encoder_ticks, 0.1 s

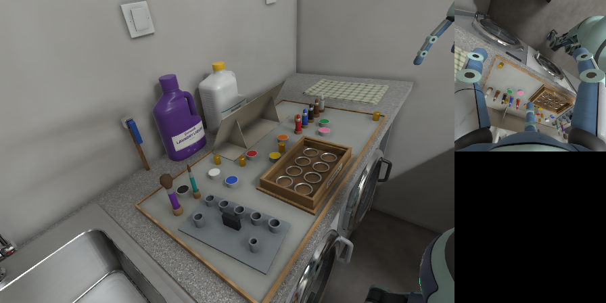R joints 74 7 102 7 70 -166, 135 -403 260, 0 0 -100, 0 100 0, 142, tips 0 -82 147, 71 41 147, -71 41 147. Torso joints 296. Base. Camera 181 441 475, 58 -61 -55, -78 -61 -15
2885,2123,3208,2125,2841,162,142,0,-82,147,71,41,147,-71,41,147,296,0,0,2048

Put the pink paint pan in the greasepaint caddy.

2889,2119,3211,2126,2841,157,142,0,-82,147,71,41,147,-71,41,147,296,39,-14,2026
